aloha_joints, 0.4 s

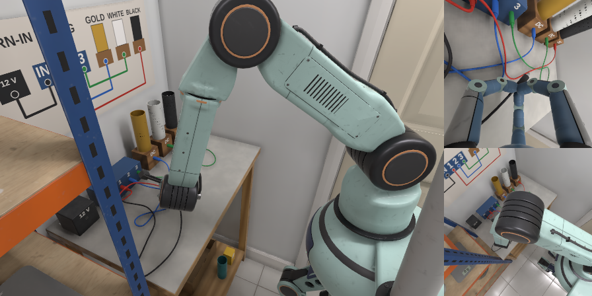R joints -27 40 119 87 -55 42, 477 43 72, 51 -61 -60, -48 -79 39, 1, tips 0 -9 133, 5 3 130, -8 6 133. Torso joints 276. Base. Camera 92 530 627, 35 -74 -57, -91 -42 0
[-0.473, 0.700, 2.068, 1.524, -0.954, 0.737, 0.01, 0.000, -0.009, 0.133, 0.005, 0.003, 0.130, -0.008, 0.006, 0.133, 0.276, 0.000, 0.000, 0.000]

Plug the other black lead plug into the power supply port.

[-0.565, 0.740, 1.978, 1.404, -0.895, 0.653, 0.00, 0.000, 0.002, 0.125, -0.006, -0.003, 0.122, 0.006, -0.003, 0.121, 0.275, 0.000, 0.000, 0.000]
